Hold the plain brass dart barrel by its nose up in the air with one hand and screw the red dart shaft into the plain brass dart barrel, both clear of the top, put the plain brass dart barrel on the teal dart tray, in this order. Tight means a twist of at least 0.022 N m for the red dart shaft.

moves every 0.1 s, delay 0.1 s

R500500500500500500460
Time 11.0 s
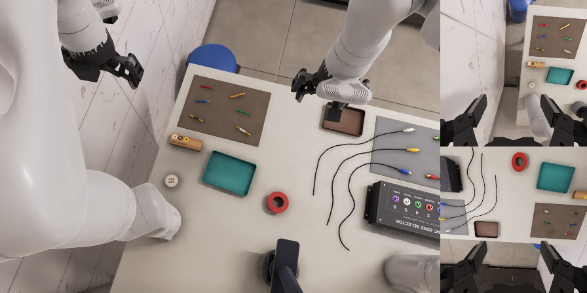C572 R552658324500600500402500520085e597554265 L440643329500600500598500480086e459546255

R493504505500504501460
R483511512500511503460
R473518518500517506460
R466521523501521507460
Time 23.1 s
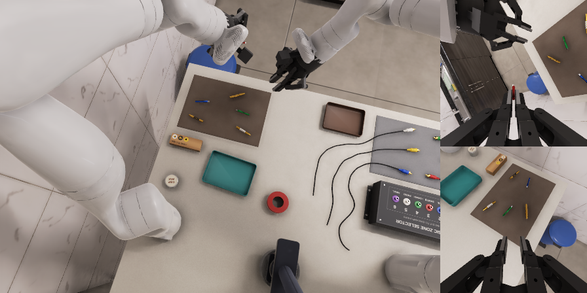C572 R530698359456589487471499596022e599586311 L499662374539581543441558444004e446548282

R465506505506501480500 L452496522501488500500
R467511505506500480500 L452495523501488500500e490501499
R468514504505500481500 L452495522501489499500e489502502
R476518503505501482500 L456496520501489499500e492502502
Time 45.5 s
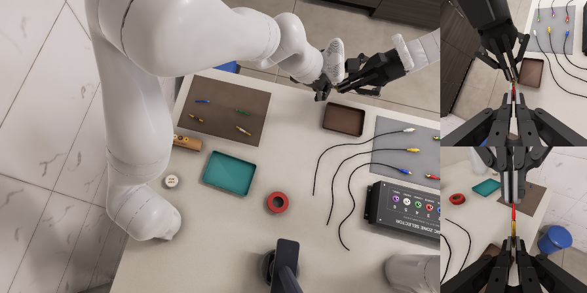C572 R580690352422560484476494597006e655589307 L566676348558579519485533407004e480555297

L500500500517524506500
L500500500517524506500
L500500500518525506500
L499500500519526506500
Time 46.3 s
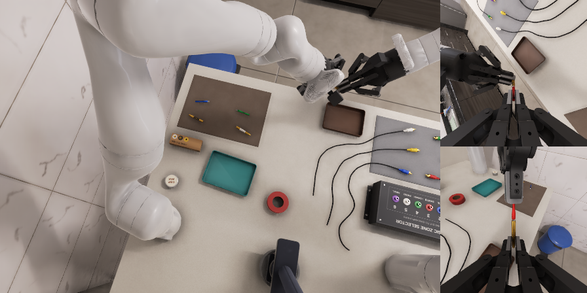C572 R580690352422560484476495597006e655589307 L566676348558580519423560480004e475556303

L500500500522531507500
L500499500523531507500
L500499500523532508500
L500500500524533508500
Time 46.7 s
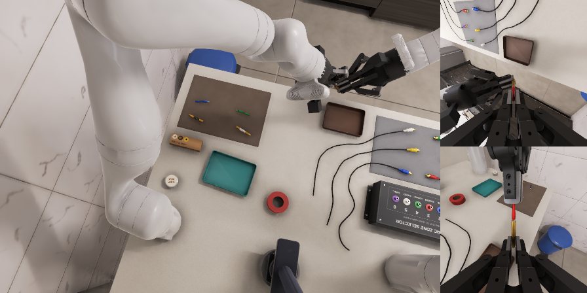C572 R580690352422560484476495597006e655589307 L566676348557580519420550532004e472556306

L500500500524534508500
L500500500524534508500
L500500500525535508500
L500499500526535508500
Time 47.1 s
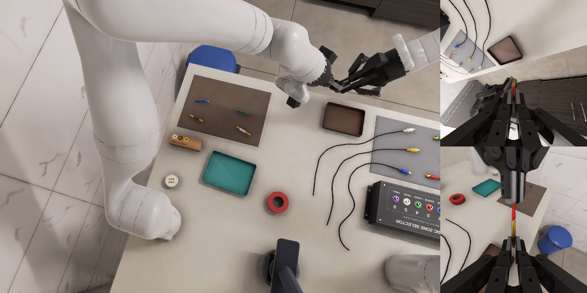C572 R580690352422560484476495597006e655589307 L566676348558579519453513587004e469558309

L500499500526536508500
L500500500526537509500
L500500500526536509500
L500500499525535508500
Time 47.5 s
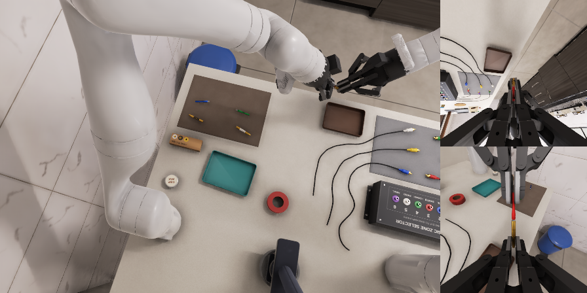C572 R580690352422560484476495597006e655589307 L566676348558580519501476597004e467559312

L499500500525535508500
L500500500525535508500
L500500499525535509500
L500499499525535509500
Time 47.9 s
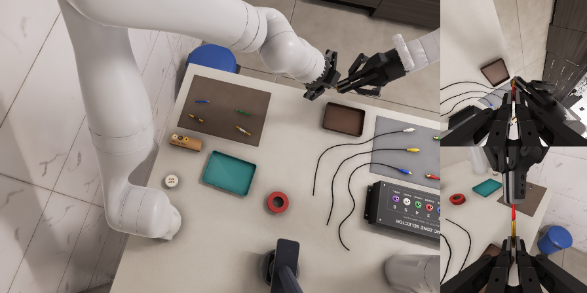C572 R580690352422560484476495597006e655589307 L566676348558579519552446566004e464560315

R500500500500500500500 L500499500525534508500
L500500500524533507500
L500500500523532508500
L500500499523532508500
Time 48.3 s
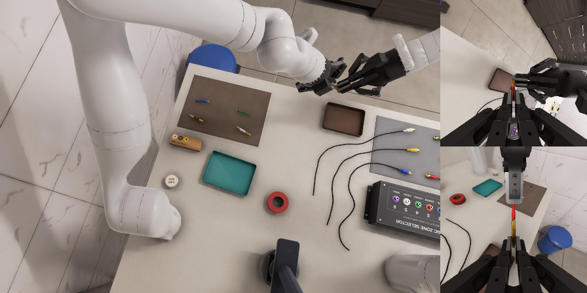C572 R580690352422560484476494597006e655589307 L566676348558579519580440508004e461562319

L500500500522530507500
L500500500520529507500
L500499500520528507500
L500500500520527506500
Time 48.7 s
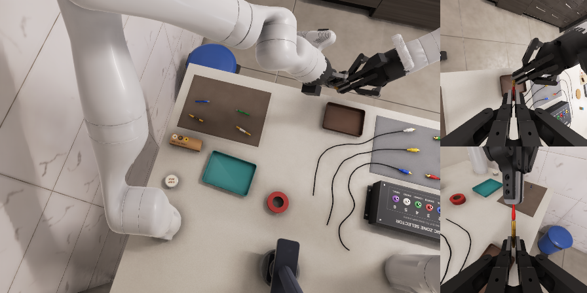C572 R580690352422560484476494597006e655589307 L566676348558579519574459447004e458566324

L500500500519526506500
L499500499518526506500
L499500500518525506500
L500500500518524506500
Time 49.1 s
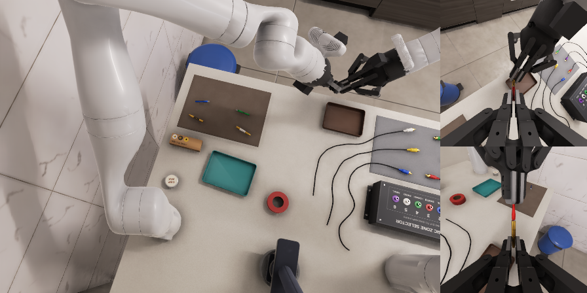C572 R580690352422560484476495597006e655589307 L566676348558579519552482417004e454570330

R501500501 L500500499518524506500e493511513
L499500499517524506500e488521522
L499500500517524505500e486527527
L500500500516523505500e487530528
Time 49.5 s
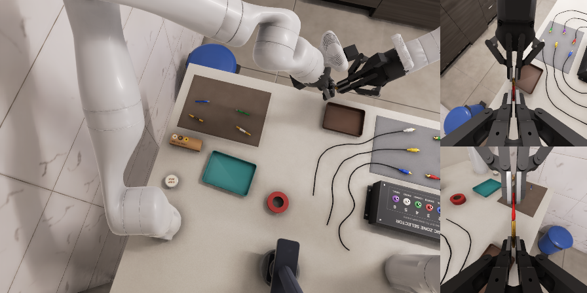C572 R580690352422560484475495597006e655589308 L566676348558579519518510402004e450578338

L500500500516522505500e490532527
L500500500514520504500e492529523
L500500500508512502500e495517513
Le499506504
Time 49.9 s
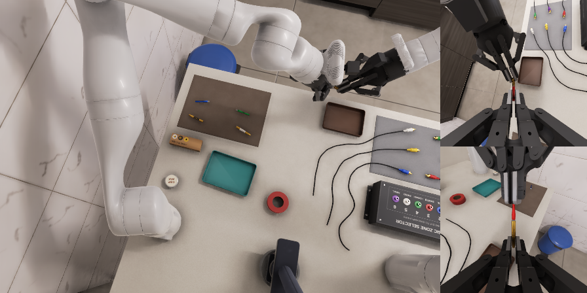C572 R580690352422560484476495597006e655589307 L566676348558579519490530405004e446589347

hold
hold
L500499499500500500510
L500499499500500500508
hold
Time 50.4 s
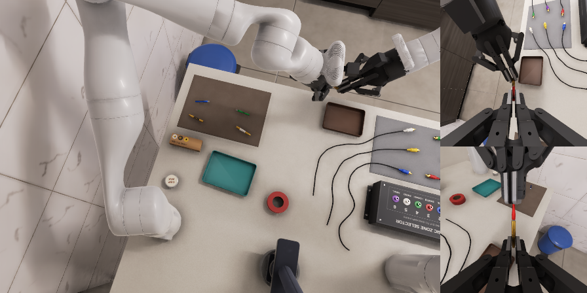C572 R580690352422560484476495597006e655589307 L566676348558579519490530405007e447589347

hold
L499500500498498500500
L500501500492489498500e503486489
L500500501487481496500e507472478
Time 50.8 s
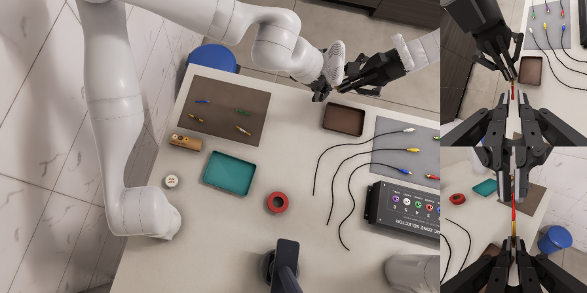C572 R580690352422560484476495597006e655589307 L566676348558580519497525403014e447586345

L500500500484478495500e509468474
L499500501483477494500e510469472
L500499499483477494500e513471471
L500499500483477494500e512477475
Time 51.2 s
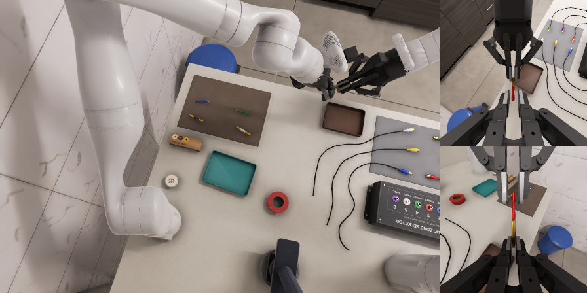C572 R580690352422560484476495597006e655589308 L567676347558579519532499405014e453573333

L499499500482476494500e508486484
L499500500482475495500
L500500499481475494500
L500500500481475494500
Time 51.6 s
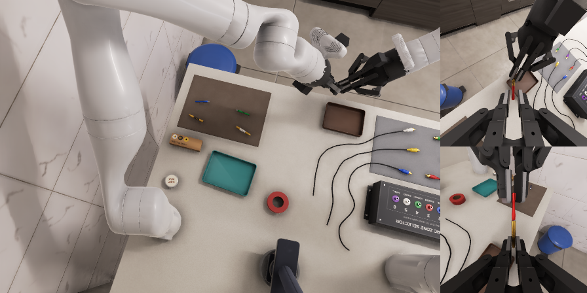C572 R580690352422560484476495597006e655589308 L567676347558579519564471429014e456567326

L499500501481474494500
L501500500481473493500
L500501500480473493500
L500500500479472493500
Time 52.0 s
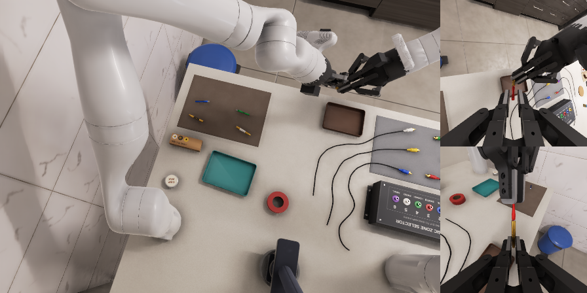C572 R580690352422560484476495597006e655589307 L567676348558579519580448472014e459564322

L499500500478470493500
L500499500477469493500
L499500500476468493500
L500500501476467492500
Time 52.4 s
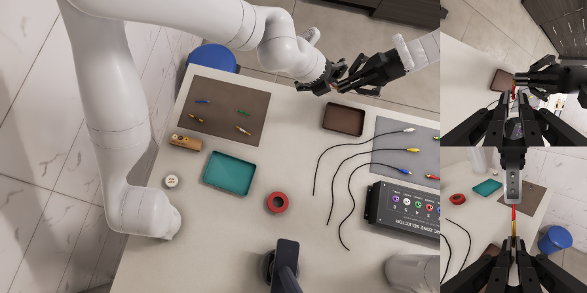C572 R580690352422560484476495597006e655589307 L566676348558580519570440539014e462562318

L501500499476467492500
L500500499475466492500
L500500500475465492500
L499500501475465491500
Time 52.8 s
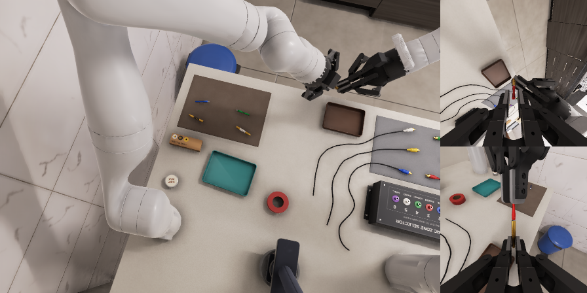C572 R580690352422560484476495597006e655589307 L566676348558579519528459587014e465560314

L500499500474464491500
L499500500473463492500
L501500499473464491500
L500500500474464491500
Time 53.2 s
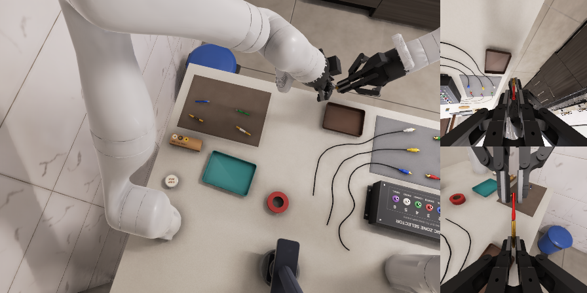C572 R580690352422560484476495597006e655589308 L567676348558579519478493597014e467558312

L499500500475464492500
L500500500475465492500
L500501500474465492500
L500500500474465492500
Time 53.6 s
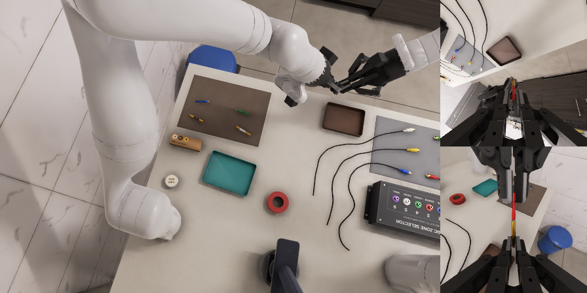C572 R580690352422560484476495597006e655589307 L566677348558580519432534566014e470557309

L500499500475466492500
L500499501476466492500
L500500500476467492500
L500501499477468492500
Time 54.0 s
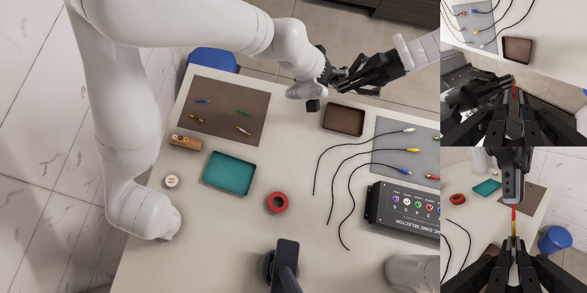C572 R580690352422560484476495597006e655589307 L567676348558579519419558506014e472556306

L499501500478469493500
L500500499479471493500
L500499500479472494500
L500500500480473494500
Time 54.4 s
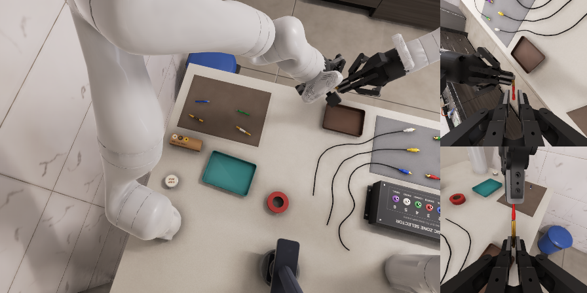C572 R580690352422560484476495597006e655589307 L566677347558579519435558451014e475555302

L500499501481473494500
L499501500481474494500
L501499500482475494500
L500501500482476494500
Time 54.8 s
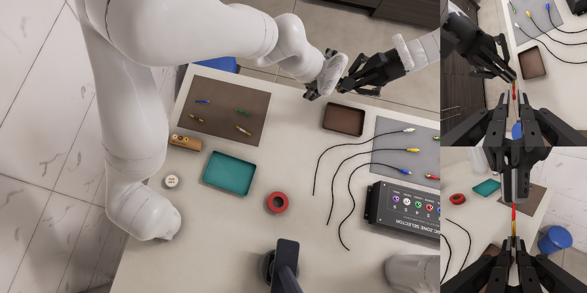C572 R580690352422560484476495597006e655589308 L566676348558579519468543416014e479555299

L500500500483476494500
L499500500483477495500
L501499499483478495500
L500500501484477495500
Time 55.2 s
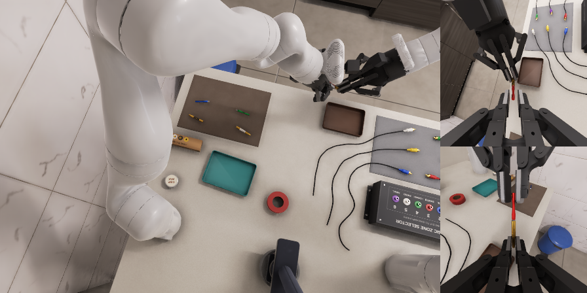C572 R580690352422560484476495597006e655589308 L566676348558579519505519402014e481554296

L500500500484477495500
L500500500483478494500e512500489
L500500500483478494500e516500486
L500501500484477495500e516501486
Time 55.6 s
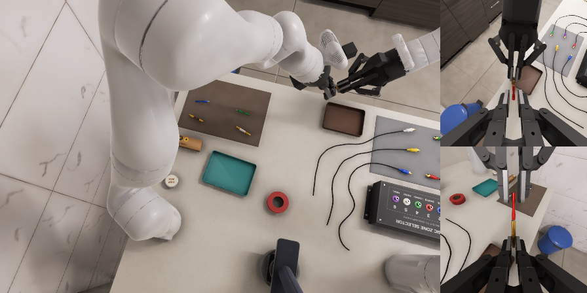C572 R580690352422560484476495597006e655589308 L566676348558579519540493409014e486554292

L500501500484477495500e516501486
L500500500483478495500e517502486
L500500500483478495500e517503487
L500500500484478495500e517503487
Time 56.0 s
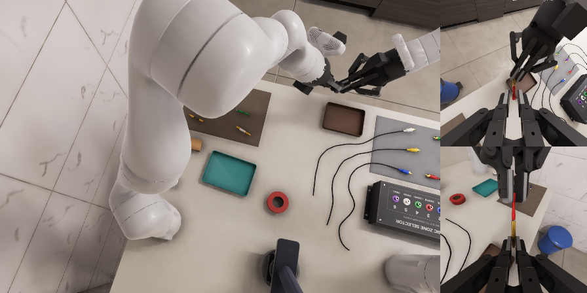C572 R580690352422560484476495597006e655590308 L566676348558580519567467433014e493555286

L500501500484478495500e517504487
L500501500484478495500e517505487
L500501500485478495500e518506487
L500500500485479494500e518506487
